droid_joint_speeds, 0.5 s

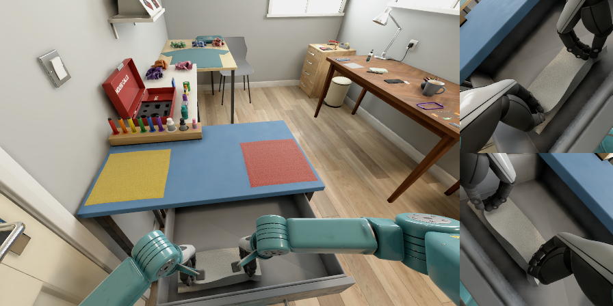R joints 49 35 -85 114 37 -77 72, 314 -93 772, -45 0 -89, 88 17 -44, 0, tips 16 42 122, 21 55 124, 4 48 125. L joints 16 20 -47 114 16 -93 42, 316 79 774, -42 0 -91, -89 18 42, 0, tips 16 -42 122, 21 -56 125, 5 -54 124. Torso joints 330. Base. Head -8 42. Camera 143 -11 1392, 73 -10 -67, -14 -99 0

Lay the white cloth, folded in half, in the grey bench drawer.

[0.00, 0.00, 0.01, -0.01, 0.03, 0.00, -0.01, 1.00, 0.000, 0.000, 0.000, 0.000, 0.000, 0.000, 0.000, 0.000, 0.000, 0.01, -0.01, 0.02, -0.03, 0.06, -0.05, -0.01, 1.00, 0.000, 0.000, 0.000, 0.000, 0.000, 0.000, 0.000, 0.000, 0.000, 0.000, 0.000, 0.000, 0.000, 0.00, 0.00]
